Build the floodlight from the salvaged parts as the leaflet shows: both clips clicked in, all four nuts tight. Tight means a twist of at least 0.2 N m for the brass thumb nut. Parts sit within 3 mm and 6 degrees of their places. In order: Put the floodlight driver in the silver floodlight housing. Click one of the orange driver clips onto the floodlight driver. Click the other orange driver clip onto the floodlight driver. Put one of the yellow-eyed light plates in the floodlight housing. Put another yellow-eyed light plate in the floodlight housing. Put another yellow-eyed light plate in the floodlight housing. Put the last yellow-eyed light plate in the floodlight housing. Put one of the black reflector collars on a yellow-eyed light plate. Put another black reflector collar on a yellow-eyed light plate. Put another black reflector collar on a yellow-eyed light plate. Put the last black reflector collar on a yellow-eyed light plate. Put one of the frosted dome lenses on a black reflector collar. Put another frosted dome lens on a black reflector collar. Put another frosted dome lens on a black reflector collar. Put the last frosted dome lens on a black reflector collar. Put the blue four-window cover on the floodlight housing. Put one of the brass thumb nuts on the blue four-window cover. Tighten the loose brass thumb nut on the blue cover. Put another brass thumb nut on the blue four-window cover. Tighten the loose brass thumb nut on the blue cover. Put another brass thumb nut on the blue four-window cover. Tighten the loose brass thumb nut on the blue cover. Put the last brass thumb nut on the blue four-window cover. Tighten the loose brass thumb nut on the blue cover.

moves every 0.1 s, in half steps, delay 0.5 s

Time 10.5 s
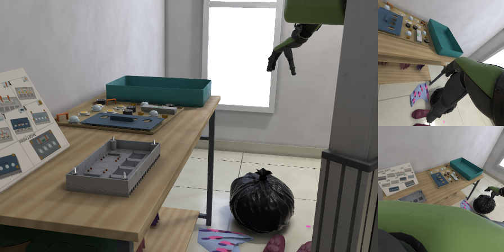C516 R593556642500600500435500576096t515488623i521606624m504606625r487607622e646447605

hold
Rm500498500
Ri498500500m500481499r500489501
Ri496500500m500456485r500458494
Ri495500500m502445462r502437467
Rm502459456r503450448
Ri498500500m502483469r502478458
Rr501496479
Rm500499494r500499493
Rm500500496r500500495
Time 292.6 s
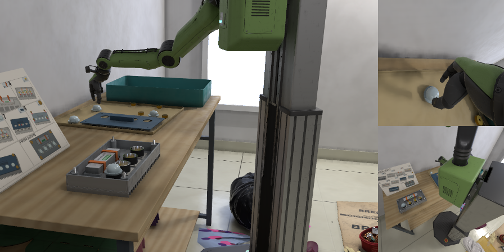C516 R396599690500600502445498584029t515516624i515577625m506543574r490540566e481542652

hold
hold
hold
Rt500505500i500495500
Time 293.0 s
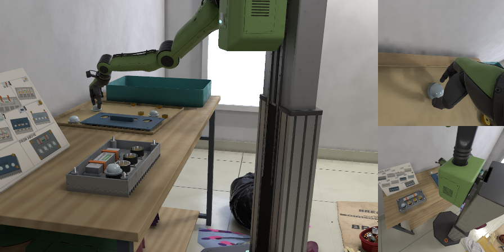C516 R396606689500600500444500583029t515516624i515577625m506543574r490540566e480543651

hold
Rt500505500i500495500
Rt500504500i500495500
Rt500504500i500495500
Rt500504500i500494500
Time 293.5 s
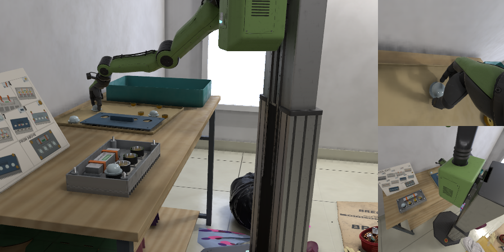C516 R395607689500600500443500582028t515516624i515577625m506543574r490540566e480543650

Rt500502499i500497499
Rt500506498i500493498m500500499r500500499
Rt501509498i501491498m500500497r500500497
hold
R500490500m500500497r500500497
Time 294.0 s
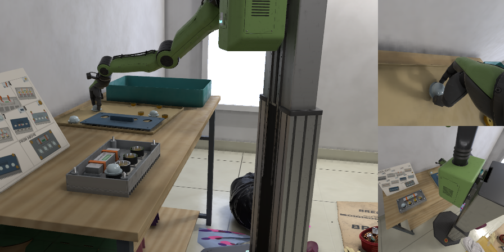C516 R395607689500600500443500582019t515522625i515570626m506543574r490540566e480543650

R500474500503502499500m500500497r500500497
R498460495503500499500t500508499m500500497
R498452483504496497500m500500497r500500497
R499452461506490497500
R503458437506480497500m500500497r500501497
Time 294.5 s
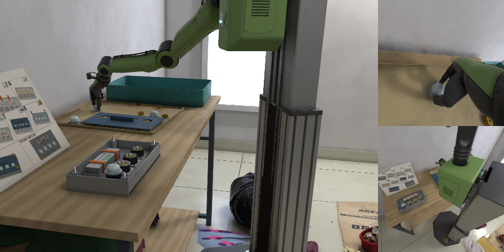C516 R396607689500600500443500582018t515523624i515569625m506544571r490540563e480543651

R506470419505476496500
R512486413503474495500m500500497r500501498
R516496413503474495500
R521502413500474496500
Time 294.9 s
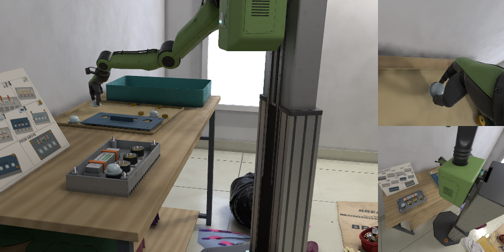C516 R395598687501600503442498582018t515523624i515569626m506544567r490540560e483544652

R522502414499474497500m500501499r500501499
R525502413499472497500
R527498414499472497500
R530498416499474497500
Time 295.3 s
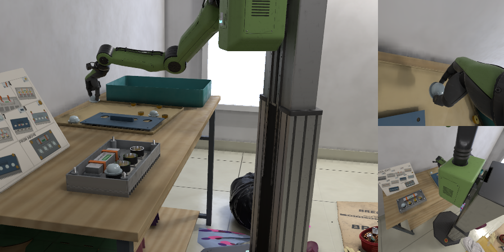C516 R398593670503600507428497570018t515523624i515569626m506544564r490541557e489551650

R533498415498474499500
R533498415497474498500
R534496418497474498500
R537494417497474498500
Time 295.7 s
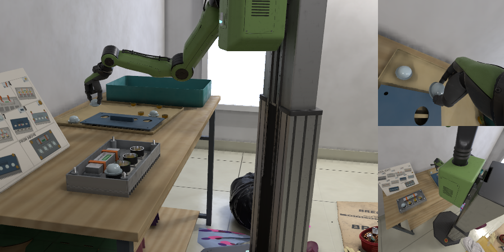C516 R403592652504600508416499554019t515523624i515569626m506545563r490542556e496557645

R538494418497474498500
R539494421497474498500
R541494422496474500500
R544492421496472500500
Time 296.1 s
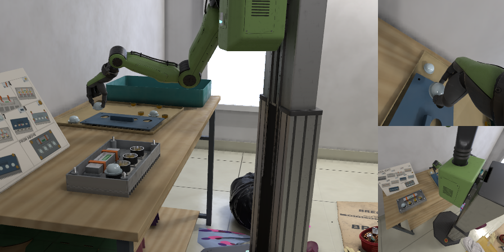C516 R411592635503600508407500536019t515523624i515569626m506545563r490542556e503563639

R544490424496474500500
R541490429496476500500
R538492436496478500500
R535494441496480500500
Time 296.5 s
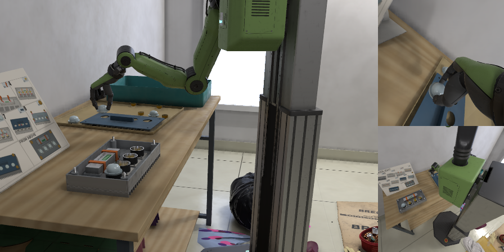C516 R419590618502600507402501517019t515523624i515569626m506545563r490542556e510567631

R531494448496482500500
R526494457496486500500
R521494466496488500500
R517496473497490501500
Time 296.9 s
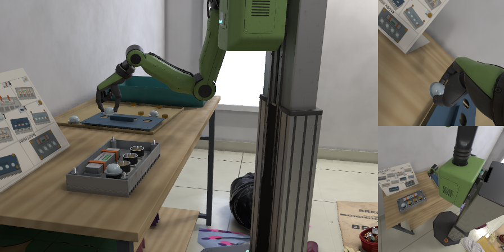C516 R429588603501600504400501498019t515523624i515569626m506545563r490542556e517571621

R512496482498494499500
R505498491
hold
hold
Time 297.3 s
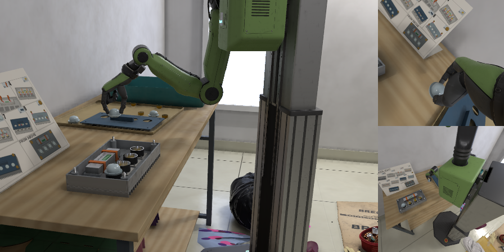C516 R435587593500600501401500486019t515523624i515569626m506545563r490542556e521572614

hold
B500500503
B500500511
B500500524
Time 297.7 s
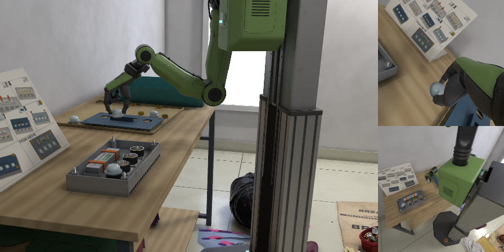C516 R437586590500600500402500483019t515523624i515569626m506545563r490542556e522572611

B500500537
R499500497 B500500548
B500500557
B500500565
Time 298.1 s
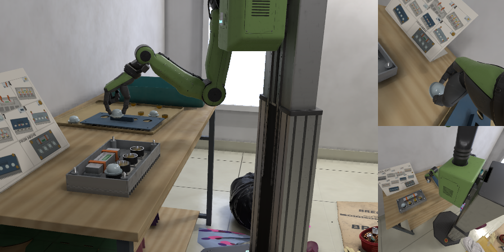C516 R437586589501600500402501481019t515523624i515569626m506545563r490542556e522572611

B500500572
B500500575
R501500498500498500500 B500500578
B500500578
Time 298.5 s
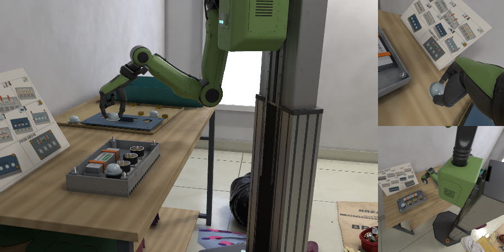C516 R436586572501600500405501468019t515523624i515569626m506545563r490542556e517572605

B500500575
B500500570
B500500564
B500500556
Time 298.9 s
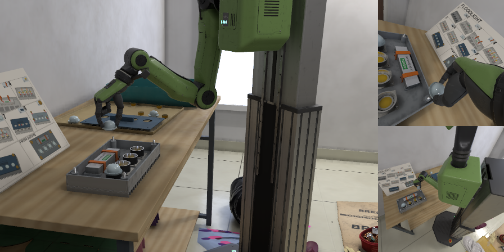C516 R439586545500600500415501448019t515523624i515569626m506545563r490542556e511572595

B500500546
B500500536
R499500502 B500500523
B500500511
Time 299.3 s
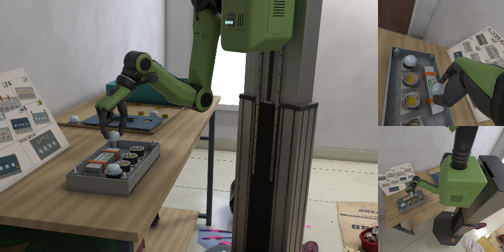C516 R448586520500600501428501431019t515523624i515569626m506545563r490542556e508572585

R499500502500502500500
hold
hold
hold
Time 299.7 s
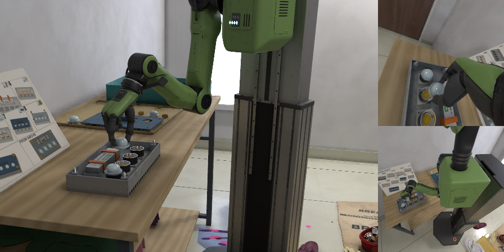C516 R455586508500600501436501423019t515523624i515569626m506545563r490542556e507572579

R501516498
R501534498499500502500
R500540500
R500536500
R500530500500500500500
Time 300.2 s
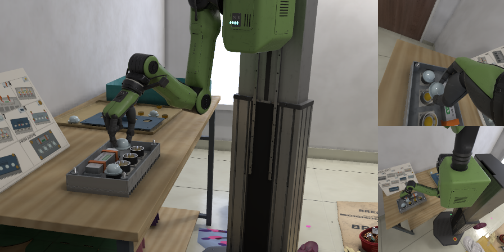C516 R455586508500600501436501423019t515523624i515569626m506545563r490542556e506572579

R500524500
R501518498
R501512498
R500508500
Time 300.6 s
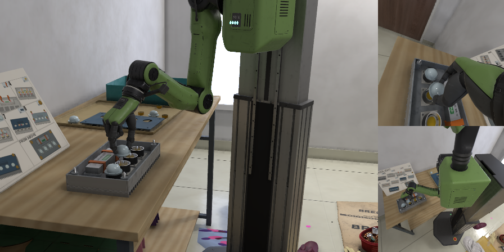C516 R455593508500600500436500423019t515523624i515569626m506545563r490542556e509573582

R500506500
hold
hold
Rt500506499i501494499
